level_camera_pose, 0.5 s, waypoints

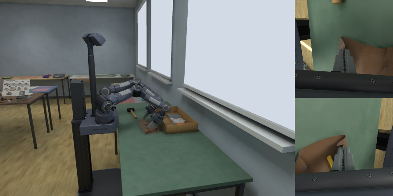R 18 634 1443, -66 74 -13, -72 -67 -15, 2. L -28 633 1687, -66 74 -14, 72 67 15, 2. Base. Camera 688, 0 25 97, 100 0 0
R505659611434574487428433485002 L493658672434574486572567515002 B500500500

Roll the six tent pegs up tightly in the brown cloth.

R507661611431571486431429486000 L494661672431571486569571514000
